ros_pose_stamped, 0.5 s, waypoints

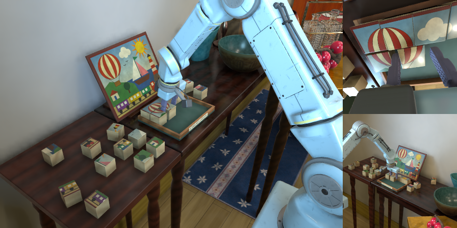R 595 -152 49, 17 0 -99, -2 -100 0, 48. Base. Camera 104 513 595, 47 -68 -57, -82 -58 1
pose: {position: {x: 0.5953, y: -0.1517, z: 0.0486}, orientation: {x: -0.996, y: 0.011, z: -0.085, w: 0.000}}
gripper: {position: 0.0485}
base: {forward: 0.0000, left: 0.0000, turn_left: 0.000}

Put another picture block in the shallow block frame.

pose: {position: {x: 0.5943, y: -0.1250, z: 0.0919}, orientation: {x: -0.997, y: 0.008, z: -0.073, w: 0.003}}
base: {forward: 0.0001, left: 0.0000, turn_left: 0.000}
